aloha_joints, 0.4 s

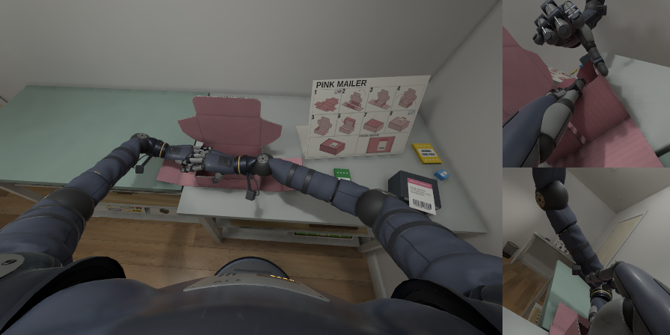R joints 42 14 -77 81 131 -24 -89, 420 196 907, 1 70 -71, 1 71 70, 96, tips 13 -12 123, 21 104 125, 4 106 126, -13 107 122, -28 103 103. L joints 36 39 -46 52 123 -81 -106, 497 237 812, -5 -47 -88, -1 88 -47, 26, tips 55 -105 72, 26 -140 101, 4 -153 102, -18 -145 97, -42 -123 85. Torso joints 760. Base. Head 4 58. Camera 115 3 1457, 53 3 -85, 6 -100 0
[0.626, 0.677, -0.801, 0.905, 2.142, -1.406, -1.841, 0.27, 0.055, -0.105, 0.072, 0.026, -0.140, 0.101, 0.004, -0.153, 0.102, -0.018, -0.145, 0.097, -0.042, -0.123, 0.085, 0.741, 0.244, -1.343, 1.422, 2.281, -0.421, -1.554, 1.00, 0.013, -0.012, 0.123, 0.021, 0.104, 0.125, 0.004, 0.106, 0.126, -0.013, 0.107, 0.122, -0.028, 0.103, 0.103, 0.760, 0.000, 0.000, 0.000, 0.063, 1.011]

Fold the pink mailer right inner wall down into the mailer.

[0.628, 0.657, -0.814, 0.857, 2.122, -1.405, -1.846, 0.29, 0.055, -0.104, 0.075, 0.027, -0.143, 0.097, 0.004, -0.153, 0.102, -0.017, -0.145, 0.097, -0.042, -0.121, 0.086, 0.744, 0.239, -1.341, 1.414, 2.283, -0.427, -1.556, 1.00, 0.013, -0.014, 0.122, 0.021, 0.106, 0.124, 0.004, 0.106, 0.126, -0.013, 0.107, 0.121, -0.028, 0.104, 0.102, 0.759, 0.000, 0.000, 0.000, 0.060, 1.009]
